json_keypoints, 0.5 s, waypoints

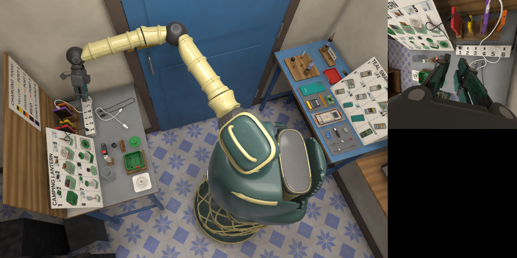R 848 -414 1121, 16 42 -89, 3 -91 -42, 20. Base. Camera 252 319 2322, 1 -41 -91, -100 1 -1
{"arm": {"points": [828.7, -464.5, 1228.0, 847.7, -396.1, 1129.3, 849.0, -432.0, 1112.6]}, "base": [0.0, 0.0, 0.000]}

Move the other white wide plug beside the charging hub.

{"arm": {"points": [816.7, -454.3, 1198.1, 808.6, -386.7, 1097.4, 831.9, -415.7, 1083.8]}}
